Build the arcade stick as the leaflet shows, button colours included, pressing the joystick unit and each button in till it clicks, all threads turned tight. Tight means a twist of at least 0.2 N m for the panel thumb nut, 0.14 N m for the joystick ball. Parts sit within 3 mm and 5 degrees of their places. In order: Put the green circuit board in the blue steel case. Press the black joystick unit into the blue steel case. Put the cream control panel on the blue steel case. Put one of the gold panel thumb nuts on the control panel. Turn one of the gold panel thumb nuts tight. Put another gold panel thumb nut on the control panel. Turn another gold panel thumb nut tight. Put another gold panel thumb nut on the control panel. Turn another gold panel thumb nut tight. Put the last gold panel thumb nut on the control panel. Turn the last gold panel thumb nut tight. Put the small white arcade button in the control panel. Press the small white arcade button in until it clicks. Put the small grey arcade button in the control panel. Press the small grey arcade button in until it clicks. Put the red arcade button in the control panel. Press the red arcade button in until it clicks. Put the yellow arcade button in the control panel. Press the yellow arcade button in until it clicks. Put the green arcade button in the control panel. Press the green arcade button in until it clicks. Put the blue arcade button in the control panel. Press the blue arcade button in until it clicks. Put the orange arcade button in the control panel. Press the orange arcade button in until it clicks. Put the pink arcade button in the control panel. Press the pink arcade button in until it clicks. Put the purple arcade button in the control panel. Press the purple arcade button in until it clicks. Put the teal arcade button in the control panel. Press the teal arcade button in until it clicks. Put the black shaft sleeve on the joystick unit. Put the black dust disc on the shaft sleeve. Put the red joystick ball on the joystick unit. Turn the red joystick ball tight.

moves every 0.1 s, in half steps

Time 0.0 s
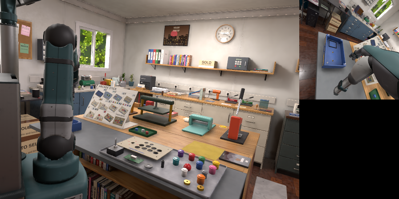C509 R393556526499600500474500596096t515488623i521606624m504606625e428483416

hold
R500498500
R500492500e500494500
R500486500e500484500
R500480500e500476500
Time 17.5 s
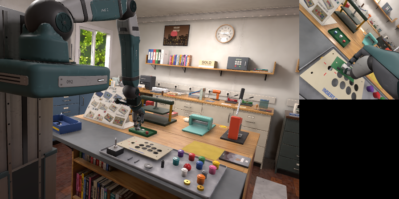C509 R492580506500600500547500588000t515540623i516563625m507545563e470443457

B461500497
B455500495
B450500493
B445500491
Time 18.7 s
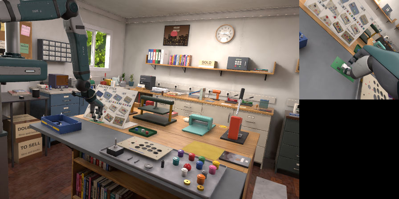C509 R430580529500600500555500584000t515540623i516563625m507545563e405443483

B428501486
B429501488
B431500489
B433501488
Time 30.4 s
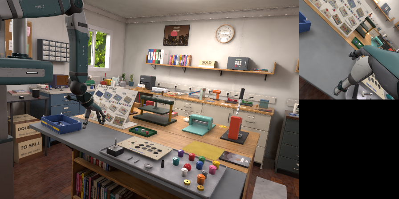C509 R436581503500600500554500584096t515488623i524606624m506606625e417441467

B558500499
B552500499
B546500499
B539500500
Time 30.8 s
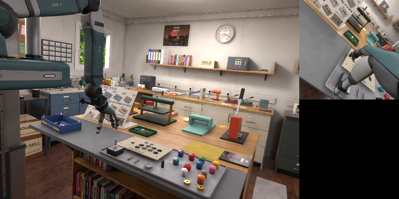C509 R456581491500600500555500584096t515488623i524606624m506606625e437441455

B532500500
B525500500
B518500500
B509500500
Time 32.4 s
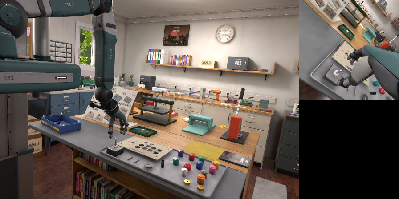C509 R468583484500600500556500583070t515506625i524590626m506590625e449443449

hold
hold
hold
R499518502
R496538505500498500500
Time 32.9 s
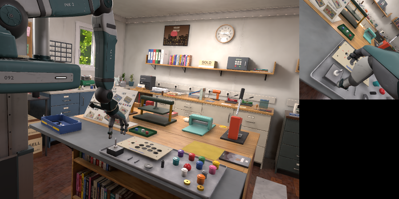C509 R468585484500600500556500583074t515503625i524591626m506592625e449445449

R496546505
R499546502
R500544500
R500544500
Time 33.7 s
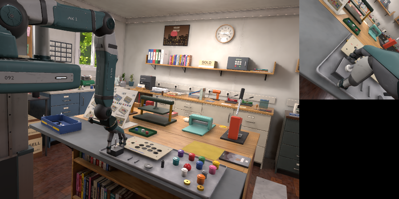C509 R468603485500600500555500583074t515503625i524591626m506592625e451462453

hold
Rt500503500i500496500m500495500
hold
Rt500503500i500496500m500495500
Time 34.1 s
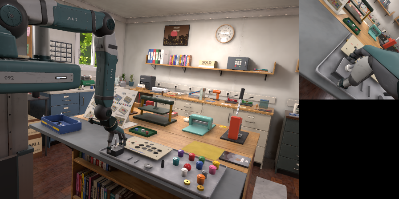C509 R468603485500600500555500583071t515504625i524589626m506589625e452462453

Rt500503500i500496500m500495500
Rt500503500i500496500m501495500
Rt500503500i500496500m501495500
Rt500503500i500496500m500495500
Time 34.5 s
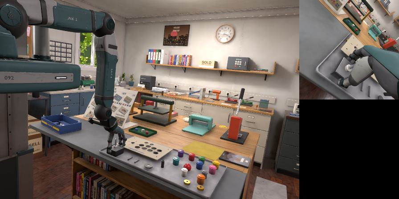C509 R468603485500600500555500583062t515507625i524584626m506583625e452462453

Rt500504500i500496500m500495500
Rt500499500i500495500m499500500
Ri500495500m500501500
Rt500506500i500497500m500496500
Rt501524498i499491499m500488498
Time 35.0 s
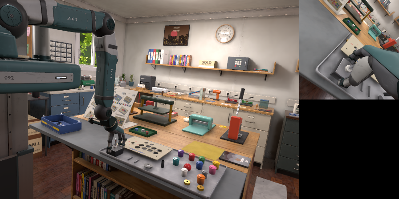C509 R468603485500600500555500583058t515507625i524579626m506581625e452462453

Rt503539492i499484497m500482495
Rt503542490i498481496m499481494
Rt503542488i498479495m499479493
R500498500
Rm500478494
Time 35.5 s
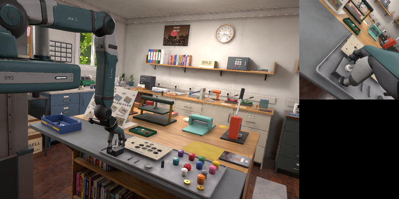C509 R468603485500600500555500583053t515511624i523579625m506579625e452462453

hold
hold
hold
R500480500
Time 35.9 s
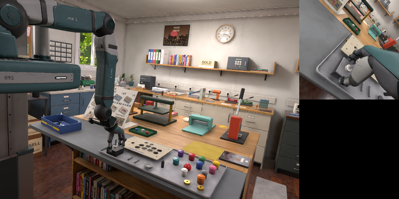C509 R468603485500600500555500583053t515511624i523579625m507579625e452462453

R500458500
R500440500
R500430500
R513428506500502500500
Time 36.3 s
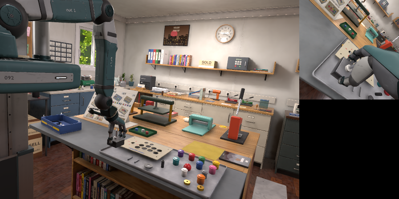C509 R468589485500600500555500583053t515511624i523579625m507579625e450451451

R530434511500504500500
R554454520500508500500
R572478526500510500500
R568492525500508500500
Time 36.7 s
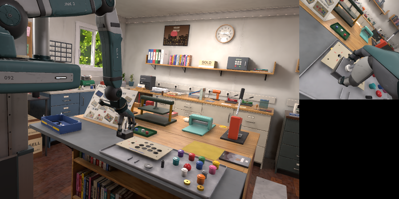C509 R478581489500600500559500580053t515511624i524579625m507579625e452443447

R553496518500506500500
R528498511
R510498501
hold
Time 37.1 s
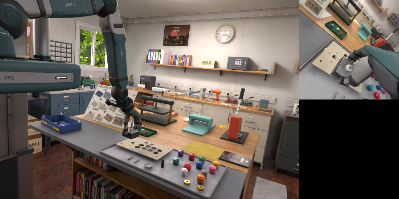C509 R485581492500600500562500579053t515511624i523579625m507579625e454445446

hold
R500498500500500500500
B497500500
B491500500
B484500500
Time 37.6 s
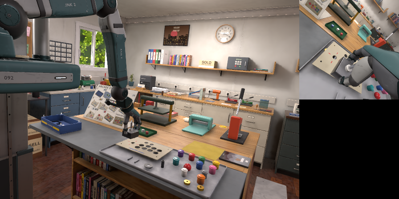C509 R485581492500600500562500579053t515511624i523579625m507579625e453445447

B477500500
B470500500
B464500500
B458500500
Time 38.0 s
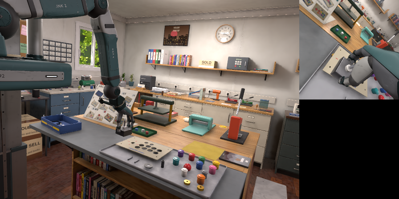C509 R476581498500600500562500579053t515511624i523579625m507579625e442445453

B452500500
B447500500
B443500500
B438500500
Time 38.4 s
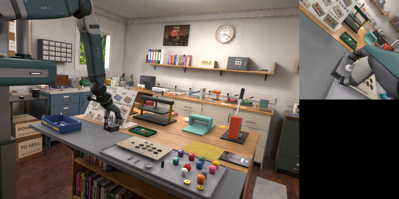C509 R455581511500600500562500579053t515511624i523579625m507579625e423445465

Rt504542489m498478493 B435500500
B433500501
B430500501
B428500500
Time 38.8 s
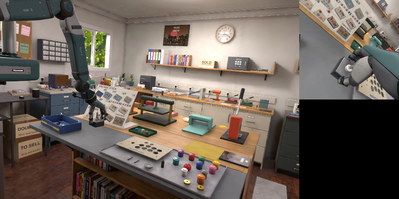C509 R430581526500600500562500579053t516510624i523579625m505579625e398445480

B427500500
B426500500
B427500500
B429500500
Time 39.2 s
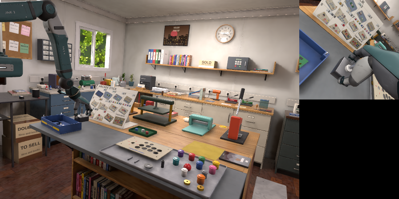C509 R403581543500600500562500579053t516510624i523579625m505579625e371445496

B430500500
B432500500
B435500500
B439500501
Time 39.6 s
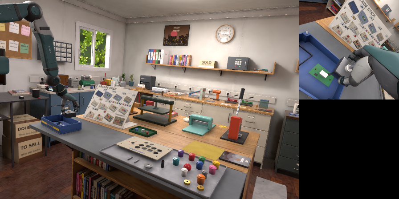C509 R377581558500600500562500579053t516510624i523579625m505579625e346445512

B443500501
Rt502542489i499479496m500479493 B448500500
B453500500
B458500500
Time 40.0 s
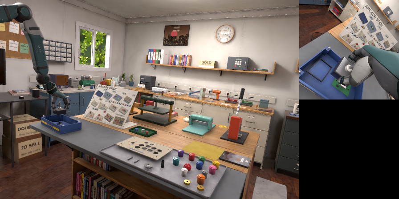C509 R358581570500600500562500579053t516510624i523579625m505579625e326445524

B464500500
B471500500
B478500500
B484500500
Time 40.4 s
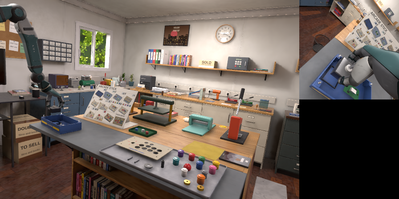C509 R346581577500600500561500579053t516510624i523579625m506579625e315445531

B490500500
hold
hold
hold
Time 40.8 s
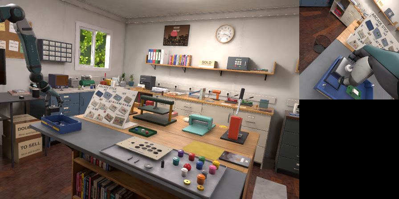C509 R344581578500600500561500579053t516510624i523579625m506579625e313445532

hold
hold
R512514493t501542489m500479493
R525532487499502498500
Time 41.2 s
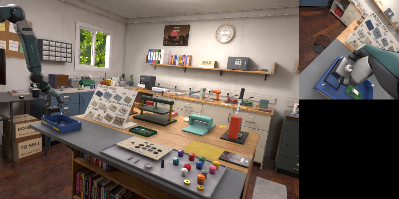C509 R345582578501600500562500579053t515510624i523579625m506579625e314446532

R520550489
R508562494
R503560497
R502546499
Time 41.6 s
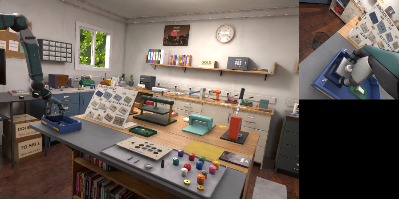C509 R348595576501600499562500578053t514510624i524579625m506579625e317457533

R501524498
hold
hold
hold
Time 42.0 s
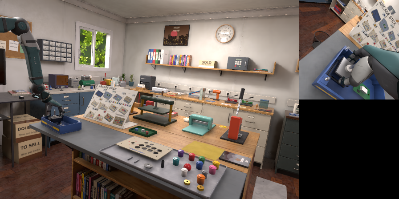C509 R348598576501600499562500578053t514511624i524579625m506579625e318460534

R500500500
hold
R500500500500502500500t504542489
R500502500501504502500
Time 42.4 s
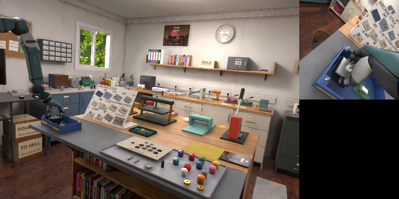C509 R348598576501600499563500578053t514511624i524579625m506579625e318461534

R501506498501504502500
R500506500
R500506500
R500504500
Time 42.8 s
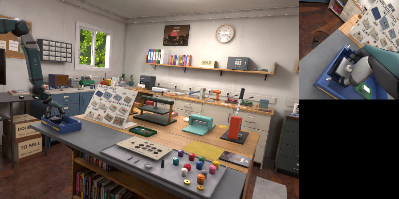C509 R348600576500600500564500577053t514510624i524579625m506579625e318462534

R500504500
R500506500
R500510500
R500516500
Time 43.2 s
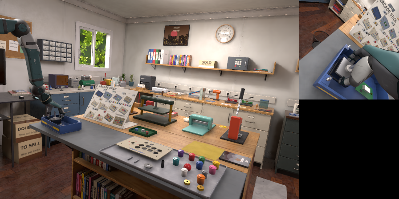C509 R348601576500600500564500577053t514510624i524578625m506579625e318463534

R500520500
R500522500
R500524500
R500522500
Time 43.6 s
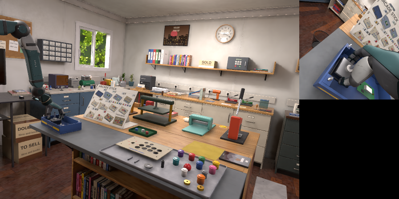C509 R349602577500600500564500577053t514509624i524577625m506578625e318465534

R499522498
hold
R499518498
R499510498
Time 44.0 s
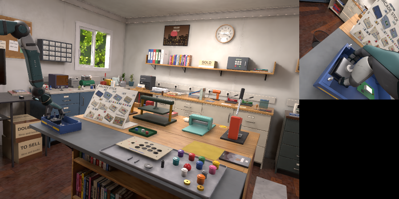C509 R349602576500600500564500577053t514509624i524577625m506578625e318465534

R499506498
R499502498
R499500498
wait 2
Rt502522498i499490499m500489498
Rt500499500i500499500m500499500
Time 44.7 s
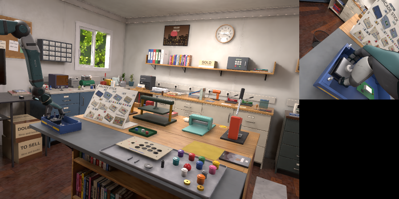C509 R348602576500600500564500577054t514509624i524578625m506578625e318464534

Rt500498500i500502500m500502500
Rt500496500i500504500m500504500
Rt500492499i500510500m500510500
R500500500t501495500i500511500m500511500
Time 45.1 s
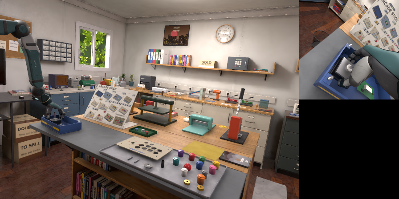C509 R348602576500600500564500577064t514505624i524583626m506584625e318464534

Rt501499500i500506500m500506500
Ri500501500m500501500
Rt500503500i500498500m500498500
R500498500t500502500
hold
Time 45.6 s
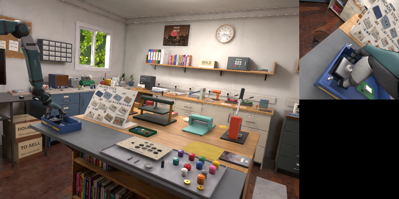C509 R348602576500600500564500577069t515504624i524588626m506589625e318464534

R500498500
R500486500
R500464500
R498442499
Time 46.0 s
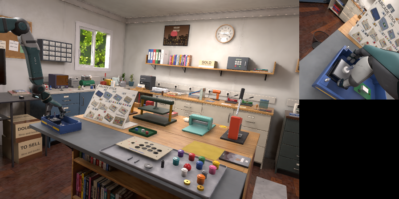C509 R349597576500600500564500577069t515504624i524588626m506589625e318461534

R498424499
R501424498
R501436498
R500458500
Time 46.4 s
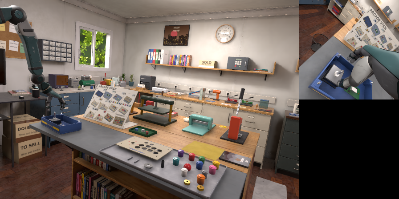C509 R348582576500600500564500577069t515504624i524588626m506589625e315447531

R500482500
hold
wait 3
R498500501
hold
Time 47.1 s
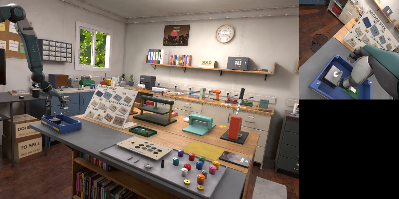C509 R348581576500600500564500577069t515504624i524588626m506589625e315445530

hold
hold
R513488491500504500500
R529478479500508500500
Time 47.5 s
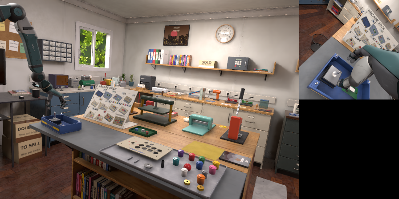C509 R350579575500600500565500576069t515504624i524588626m506589625e315444530

R553480464500514500500
R571490450500518500500
R582496443500520500500
R587498440500520500500
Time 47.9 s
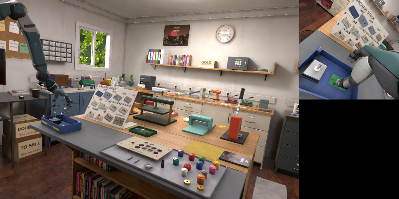C509 R363577567500600500574500568069t515504624i524588626m506589625e321442523

R590500437500522500500
R590500435500520500500
R590500435500520500500
R590500435501520498500
